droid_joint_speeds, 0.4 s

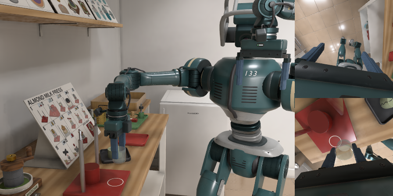R joints 91 35 -90 75 -89 90 -72, 560 -210 105, 0 1 -100, -93 -37 -1, 47. L joints 150 39 -117 100 135 -97 53, 375 181 362, 0 0 -100, 0 -100 0, 110. Torso joints 411. Base. Camera 1176 445 491, -74 -63 -21, -65 76 0

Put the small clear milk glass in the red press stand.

[-0.13, -0.29, -0.03, -0.41, -0.06, -0.13, -0.12, 0.60, 0.00, 0.00, 0.00, 0.00, 0.00, 0.00, 0.00, 0.00, 0.000, 0.000, 0.000, 0.000]
